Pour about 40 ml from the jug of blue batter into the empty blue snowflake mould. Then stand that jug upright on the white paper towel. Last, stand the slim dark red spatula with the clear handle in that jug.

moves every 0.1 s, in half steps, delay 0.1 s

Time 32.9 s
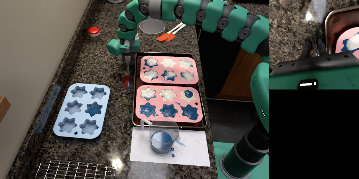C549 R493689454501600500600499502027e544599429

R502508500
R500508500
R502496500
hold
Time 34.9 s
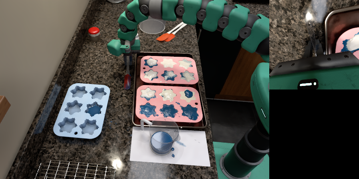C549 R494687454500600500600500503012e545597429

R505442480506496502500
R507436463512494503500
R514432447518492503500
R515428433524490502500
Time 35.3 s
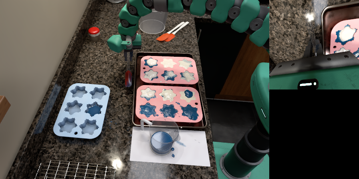C549 R495674447498600509600502507012e549583423

R518428422526488502500
R518430422526488502500
R516430423526488504500
R516430421528488504500
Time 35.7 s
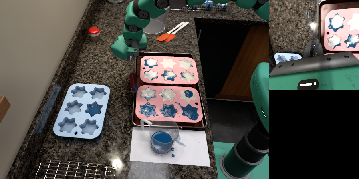C549 R498659430493596528599502516012e556567405

R518428420528490502500
R514428421526490502500
R514432419526488504500
R518432416529486506500
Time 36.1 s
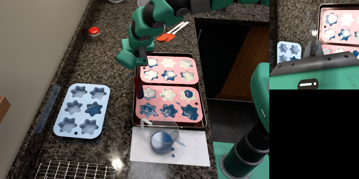C549 R501645413487588546597501526012e564558383

R520436414531486508500
R520438412531488510500
R522444412531488510500
R522448414531486510500
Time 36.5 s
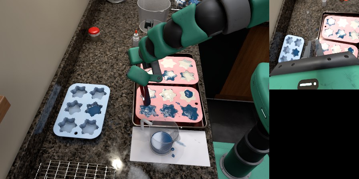C549 R505632395475574563593501536012e576555358

R522448412531486512500
R522448410529486512500
R524458412527488512500
R524470416525488510500
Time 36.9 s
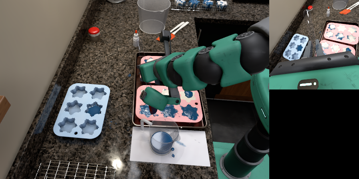C549 R510622376462556573589501546012e589558338

R525484424521490511500
R524492438517492509500
R517496457512494505500
R510498473506498504500
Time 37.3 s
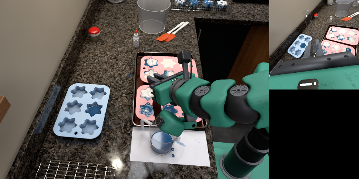C549 R515620362453544577586500552012e599564325

R503498488502500502500
hold
hold
hold
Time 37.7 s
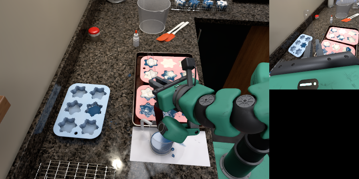C549 R515621360453543577586500552012e599565324

R502506500
R502518500
R504534496
R506548496
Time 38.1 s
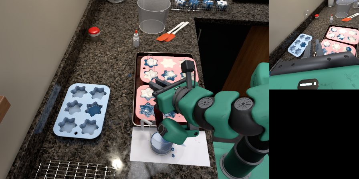C549 R515625360453542577586500552012e599568323

R506560494
R506562496
R506564496
R508560495
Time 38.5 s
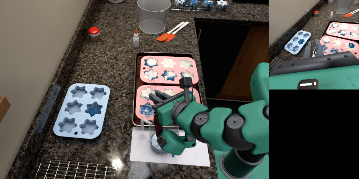C549 R516638359453542577585500552012e597576320

R506550496
R506540496
R504530496
R504524496
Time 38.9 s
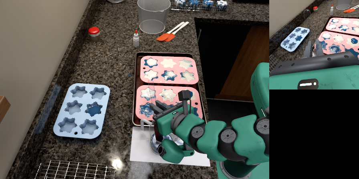C549 R517648358453543577585500552012e596582318

R502514498
R502508500500500500528
R502502500
hold
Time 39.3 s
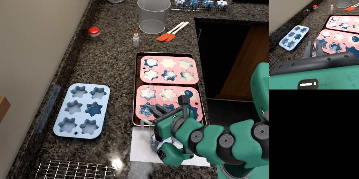C549 R518651357453543577585500552014e596584318

hold
hold
hold
R502498498500500500503
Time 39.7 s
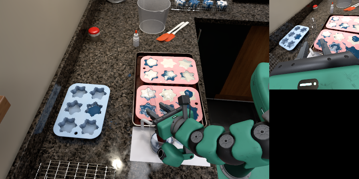C549 R518650357453543577585500552040e596584318

R504494494
R507492489500500500509
R515486479
R520480468500500500512
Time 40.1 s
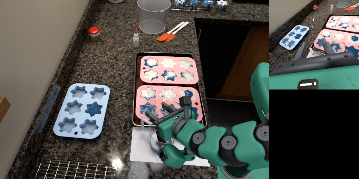C549 R519649355453543577585500552052e597583316

R525470462
R529464456500500500511
R530454450
R532446446500500500511
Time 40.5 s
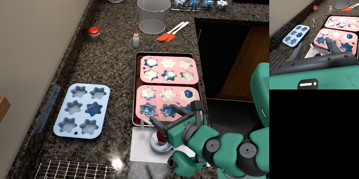C549 R525642346453543577585500553075e604579313

R532442446
R530446450500500500504
R523460464
R514474477
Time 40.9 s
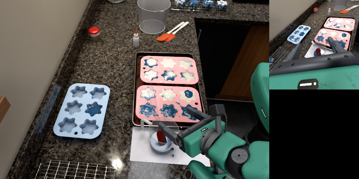C549 R531632336453543577585500553090e610574310

R505486488
R502492498
hold
hold
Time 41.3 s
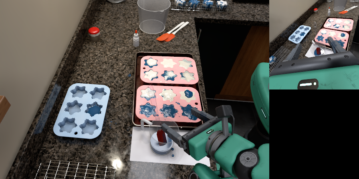C549 R532630334453543577585500553090e610573310

hold
hold
R500498500
R500500500
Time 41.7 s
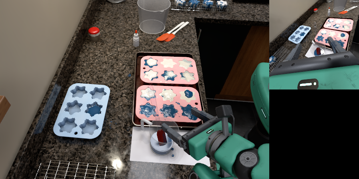C549 R532630334453543577585500552090e610573310

hold
hold
hold
hold
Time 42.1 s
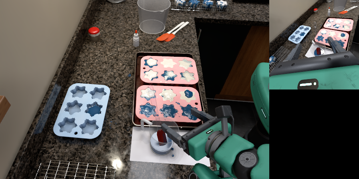C549 R532631334453543577585500552090e610573310

hold
hold
hold
hold
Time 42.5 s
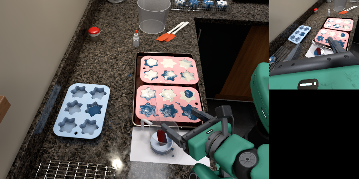C549 R532631334453543577585500552090e610573310

hold
hold
hold
hold
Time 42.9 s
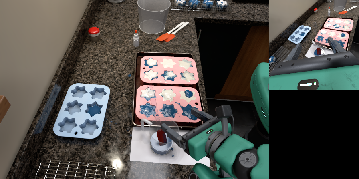C549 R532631334453543577585500552090e610573310

hold
hold
hold
hold
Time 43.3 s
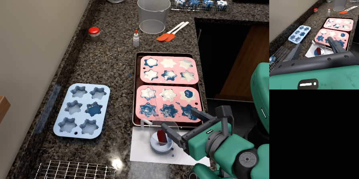C549 R532631334453543577585500552090e610573310

hold
hold
hold
hold
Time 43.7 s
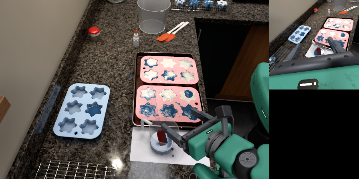C549 R532631334453543577585500552090e610573310

hold
hold
hold
hold
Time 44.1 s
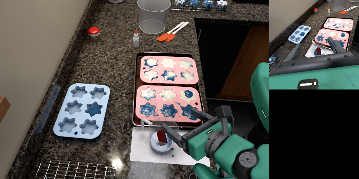C549 R532631334453543577585500552090e610573310

done
